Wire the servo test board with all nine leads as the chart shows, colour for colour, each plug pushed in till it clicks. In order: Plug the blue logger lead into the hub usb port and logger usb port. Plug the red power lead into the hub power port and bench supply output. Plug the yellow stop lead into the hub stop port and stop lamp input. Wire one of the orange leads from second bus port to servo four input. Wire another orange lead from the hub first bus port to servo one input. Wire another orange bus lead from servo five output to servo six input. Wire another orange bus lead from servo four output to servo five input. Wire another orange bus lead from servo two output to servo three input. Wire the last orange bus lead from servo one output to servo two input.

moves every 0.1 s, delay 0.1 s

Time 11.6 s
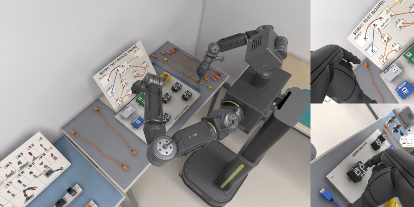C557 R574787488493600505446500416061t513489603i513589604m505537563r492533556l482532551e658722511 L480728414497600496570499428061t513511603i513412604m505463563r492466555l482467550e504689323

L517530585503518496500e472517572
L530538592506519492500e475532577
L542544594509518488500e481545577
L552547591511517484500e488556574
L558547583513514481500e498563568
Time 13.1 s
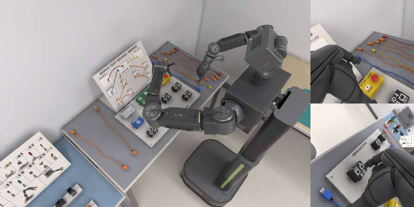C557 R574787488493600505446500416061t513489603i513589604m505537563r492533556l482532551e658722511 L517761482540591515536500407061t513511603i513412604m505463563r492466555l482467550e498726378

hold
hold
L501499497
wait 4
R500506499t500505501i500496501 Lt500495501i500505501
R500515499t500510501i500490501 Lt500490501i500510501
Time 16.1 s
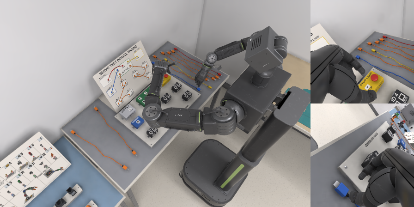C557 R574807488492600505444500417010t513523603i513554604m505537561r492534555l482533550e654730510 L517761481540591515536500407022t513484605i513437606m505463562r492466555l482467550e498726378

R500528499500507500500t499495501i499506501m500500501r500500501l500500501
R500527498500506500500
R501521499
R500514499
Re495502500
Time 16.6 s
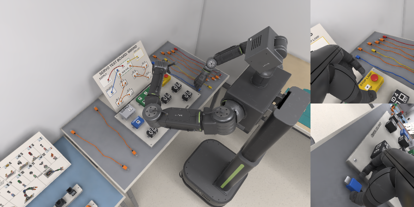C557 R574818488493600505438500422016t512520604i513559605m505537562r492534556l482533550e652735508 L517761481540591515536500407022t513484605i513437606m505463562r492466555l482467550e498726378

R500503499
hold
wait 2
Rt500503500i500499500
Rt500505500i500496500
hold
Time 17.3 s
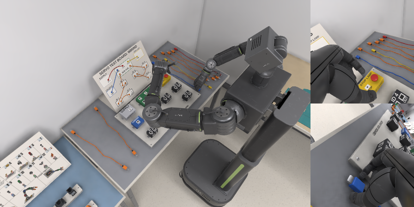C557 R574819488493600505437500422016t512519604i513559605m505537562r492534556l482533550e651736508 L517761481540591515536500407022t513484605i513437606m505463562r492466555l482467550e498726378

Rt500504500i500496500
Rt500503500i500496500
Rt500503500i500496500
Rt500503500i500496500
Rt500504500i500498500
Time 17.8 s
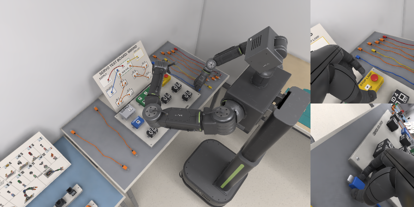C557 R574819488493600505437500422007t512525604i513554605m505537562r492534556l482533550e652736508 L517761481540591515536500407022t513484605i513437606m505463562r492466555l482467550e498726378

Rt501504499i501496499l501500499
Rt501511496i502489496m500500498r500500498l501500498
Rt502517493i503482493m500500497
Rt502518493r500500497l501500498
Ri503483493m500500497l501500498
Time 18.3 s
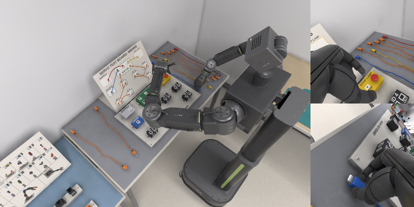C557 R574819488493600505437500422004t513527604i513552605m505537560r492534554l482533549e652736508 L517761481540591515536500407022t513484605i513437606m505463562r492466555l482467550e498726378

Ri503482493r500500498
Rm500500497r500500498l500500498
Rr500500498l500500498
hold
Rm500500498r500500498l500500498
hold
R501495499
R500487499m500500498r500501498l500501499
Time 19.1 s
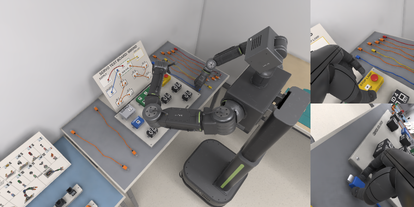C557 R574819488493600505437500422004t513528604i513552605m506537555r492534549l482533544e652736508 L517761481540591515536500407022t513484605i513437606m505463562r492466555l482467550e498726378

R500472500500500501500
R499456501
R498442502499500502500
R497434504498500503500
R497430507496500504500m500501499r499501499l500501499
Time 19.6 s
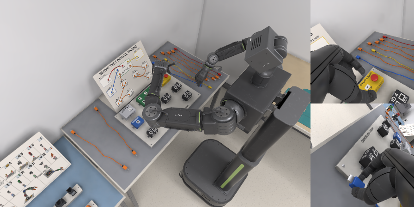C557 R573805489491600505437499422004t513528604i513552605m506537553r492534548l482534543e655730510 L517761481540591515536500407022t513484605i513437606m505463562r492466555l482467550e498726378

R496428511495499505500e516474503
R496428515494499507500e515475502
R495428517493499508500e514478501
R495428518492499509500e510479501
R495428519492499509500
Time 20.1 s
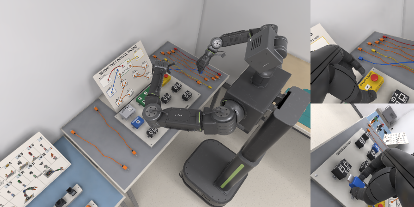C557 R571776494483599498438488422004t513528604i513552605m506538552r491535547l482535542e662720511 L517761481540591515536500407022t513484605i513437606m505463562r492466555l482467550e498726378

R494428520493500510500
R494429520493500510500
R495431518493500509500 L501499500
R496435515493499509500 L502499501
R498442510494499508500 L508499508
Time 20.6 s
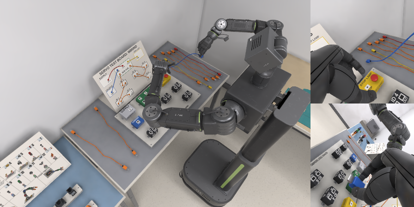C557 R569748502471595489441473424004t513528604i513552605m506538552r491535547l482535542e665713511 L517761482540591515536500407022t513484605i513437606m505463562r492466555l482467550e498726378

R499450506495499507500 L517499518
R501457502495500506500 L529499531
R502460500496500505500 L538499542
R503462499496500505500 L544499548501500501500
R502461498496500505500e499491501 L545499550
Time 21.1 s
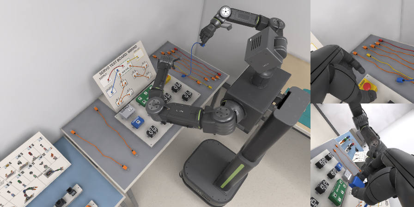C557 R568729504463591483444463426004t513528604i513552605m506538552r491535547l482535542e666710511 L526761492540591514535499406022t513484605i513437606m505463562r492466555l482467550e501727388

R502458497496500505500 L540498544
R503452496495500506500 L531498533
R503444496495499507500 L520499520
R503436496494499509500 L511499509
R503431496493499509500
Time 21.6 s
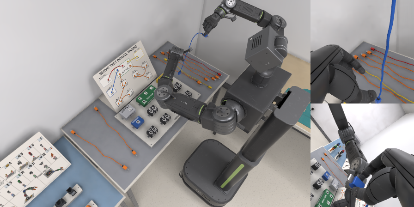C557 R569710504455586477448454428004t513528604i513552605m506538552r491535547l482535542e666707511 L539761507539591515535500406022t513484605i513437606m505463562r492466555l482467550e511727405

R504428495493500509500e489487503
R504428496493500509500e488485503
R505430496493500509500e486484503 Le500497501
R504440496494499508500e486486503
R503452496495499507500
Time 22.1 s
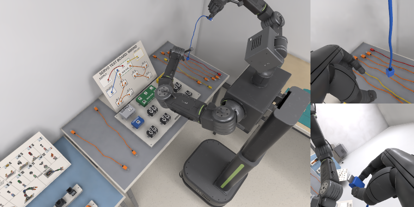C557 R571681502445578469455441433005t513528604i513552605m506538552r491535547l482535542e661701512 L540761508539591515535500406022t513484605i513437606m505463562r492466555l482467550e511727406

R501468497
hold
R500493498
hold
hold
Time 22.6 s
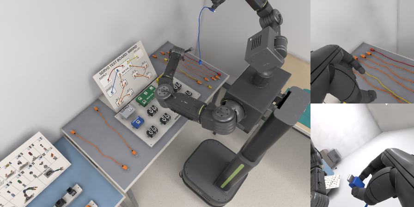C557 R571671502442574466458437435005t513528604i513552605m506538552r491535547l482535542e658698513 L540761508539591515536500407022t513484605i513437606m505463562r492466555l482467550e511726406

hold
hold
hold
R500499496t501517494r500501500
hold
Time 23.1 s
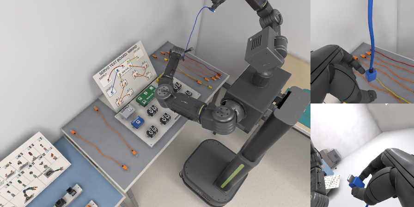C557 R571671502442574466458437435005t513528604i513552605m506538552r491535547l482535542e658698513 L540761508539591515536500407022t513484605i513437606m505463562r492466555l482467550e511726406

hold
hold
hold
hold
hold
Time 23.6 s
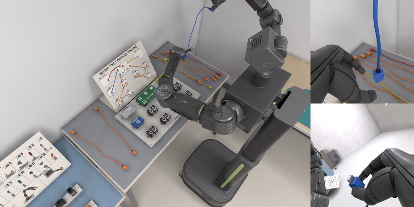C557 R571671502442574466458437435005t513527604i513551605m506538552r491536547l482535542e658698513 L540761508539591515536500407022t513484605i513437606m505463562r492466555l482467550e511726406

hold
hold
hold
hold
hold
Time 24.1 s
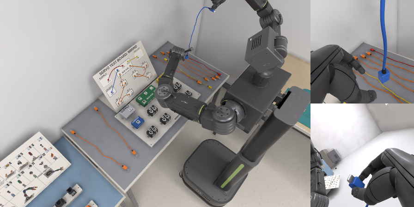C557 R571671502442574466458437435005t513527604i513551605m506538552r491536547l482535542e658698513 L540761508539591515536500407022t513484605i513437606m505463562r492466555l482467550e511726406

hold
hold
hold
hold
hold
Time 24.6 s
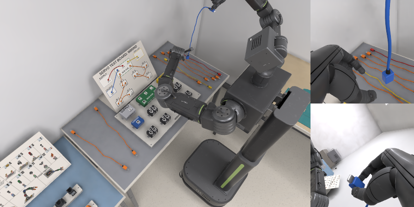C557 R571671502442574466458437435005t513527604i513551605m506538552r491536547l482535542e658698513 L540761508539591515536500407022t513484605i513437606m505463562r492466555l482467550e511726406

hold
hold
hold
hold
hold
